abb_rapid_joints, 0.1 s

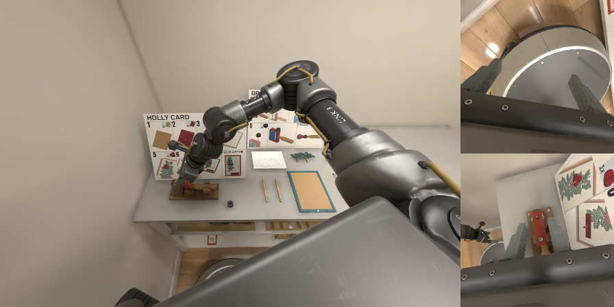R joints 94 18 -110 112 -36 -17 -73, 493 32 946, 22 56 -80, 93 -36 0, 35. L joints 17 -9 138 44 13 -39 -122, 114 251 378, 12 -23 -97, 36 -89 26, 110. Torso joints 752. Head -22 49. Camera 123 -29 1445, 61 -25 -75, -37 -93 0
T_ROB_R: MoveAbsJ [93.9,18.1,-109.9,112.3,-36.4,-17.1,-72.6], vmax, fine, tool0;
T_ROB_R: g_MoveTo 34.9;
T_ROB_L: MoveAbsJ [17.5,-8.9,138.2,44.3,13.3,-38.9,-122.0], vmax, fine, tool0;
T_ROB_L: g_MoveTo 110.0;
Set_torso [752.1];
Set_head [-21.8,48.6];

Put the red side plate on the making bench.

T_ROB_R: MoveAbsJ [92.8,17.6,-110.2,111.5,-36.0,-18.0,-73.1], vmax, fine, tool0;
